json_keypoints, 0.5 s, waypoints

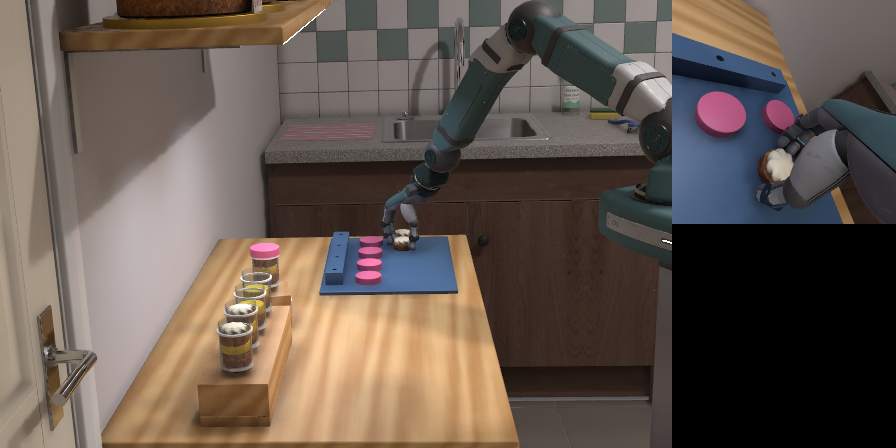R 238 -625 26, 0 0 -100, 25 -97 0, 50, tips 15 14 125, 21 79 126, 4 80 126. Base. Camera 1238 1236 643, -40 -88 -26, -91 42 -3
{"arm": {"points": [237.8, -625.1, 146.4, 228.6, -591.0, 26.5, 246.4, -658.8, 26.4], "thumb": [15.4, 14.2, 124.8], "index": [21.0, 79.1, 125.8], "middle": [4.2, 79.6, 125.6]}, "base": [0.0, 0.0, 0.000]}

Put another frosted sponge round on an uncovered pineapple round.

{"arm": {"points": [237.8, -625.6, 143.7, 230.4, -599.0, 23.7, 244.3, -652.1, 23.6], "thumb": [15.4, 25.2, 124.8], "index": [21.0, 74.1, 125.8], "middle": [4.2, 68.6, 125.6]}, "base": [0.1, 0.0, 0.000]}
